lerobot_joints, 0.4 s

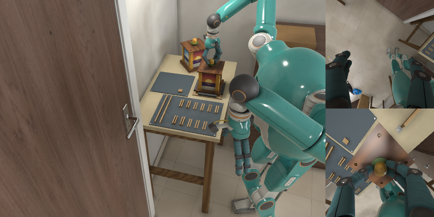R joints 70 141 -78 136 -70 63 -8, 204 -470 193, 0 0 -100, -95 -31 0, 29, tips 0 -24 146, 12 22 147, -12 22 147. L joints 110 90 -61 98 -65 115 -49, 398 351 417, 0 -1 -100, 0 -100 1, 126, tips 0 75 145, 12 -74 147, -12 -74 147. Torso joints 466. Base. Camera 671 896 1111, -10 -74 -66, -98 17 -5
{"right_j1.pos": 69.8, "right_j2.pos": 140.9, "right_j3.pos": -77.6, "right_j4.pos": 136.5, "right_j5.pos": -70.5, "right_j6.pos": 62.7, "right_j7.pos": -7.5, "right_grip.pos": 23, "right_thumb_x.pos": 0.0, "right_thumb_y.pos": -23.7, "right_thumb_z.pos": 145.8, "right_index_x.pos": 11.5, "right_index_y.pos": 22.1, "right_index_z.pos": 146.6, "right_middle_x.pos": -11.5, "right_middle_y.pos": 22.5, "right_middle_z.pos": 146.7, "left_j1.pos": 110.2, "left_j2.pos": 89.9, "left_j3.pos": -61.2, "left_j4.pos": 98.4, "left_j5.pos": -65.1, "left_j6.pos": 115.1, "left_j7.pos": -48.9, "left_grip.pos": 100, "left_thumb_x.pos": 0.0, "left_thumb_y.pos": 75.1, "left_thumb_z.pos": 145.4, "left_index_x.pos": 11.5, "left_index_y.pos": -74.0, "left_index_z.pos": 146.6, "left_middle_x.pos": -11.5, "left_middle_y.pos": -74.0, "left_middle_z.pos": 146.6, "t1.pos": 465.9, "forward.pos": 0.0, "left.pos": 0.0, "turn_left.pos": 0.0}

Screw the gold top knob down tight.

{"right_j1.pos": 75.5, "right_j2.pos": 140.2, "right_j3.pos": -80.8, "right_j4.pos": 136.7, "right_j5.pos": -72.2, "right_j6.pos": 66.0, "right_j7.pos": -56.8, "right_grip.pos": 23, "right_thumb_x.pos": 0.0, "right_thumb_y.pos": -23.0, "right_thumb_z.pos": 145.8, "right_index_x.pos": 11.5, "right_index_y.pos": 22.2, "right_index_z.pos": 146.6, "right_middle_x.pos": -11.5, "right_middle_y.pos": 22.3, "right_middle_z.pos": 146.7, "left_j1.pos": 110.3, "left_j2.pos": 89.9, "left_j3.pos": -61.1, "left_j4.pos": 98.4, "left_j5.pos": -65.1, "left_j6.pos": 115.1, "left_j7.pos": -48.9, "left_grip.pos": 100, "left_thumb_x.pos": 0.0, "left_thumb_y.pos": 75.1, "left_thumb_z.pos": 145.4, "left_index_x.pos": 11.5, "left_index_y.pos": -74.0, "left_index_z.pos": 146.6, "left_middle_x.pos": -11.5, "left_middle_y.pos": -74.0, "left_middle_z.pos": 146.6, "t1.pos": 465.4, "forward.pos": 0.0, "left.pos": 0.1, "turn_left.pos": 0.0}
